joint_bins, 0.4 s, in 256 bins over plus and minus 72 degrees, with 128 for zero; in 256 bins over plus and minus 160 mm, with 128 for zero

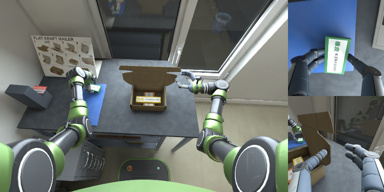R joints 26 17 70 79 -109 -8, 632 -226 1016, 72 69 -11, 70 -70 13, 46, tips 0 -32 146, 12 31 147, -12 31 147. L joints 18 25 65 23 -57 141, 655 373 860, -2 1 -100, 97 -23 -2, 50, tips 0 34 145, 12 -33 146, -12 -33 146. Torso joints 710. Base. Head 0 60. Camera 102 1 1699, 50 0 -87, 0 -100 0

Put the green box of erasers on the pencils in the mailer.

128 128 128 128 128 128 92 128 128 128 128 128 128 128 128 128 115 119 154 113 100 135 71 128 128 128 128 128 128 128 128 128 128 128 128 128 128 128
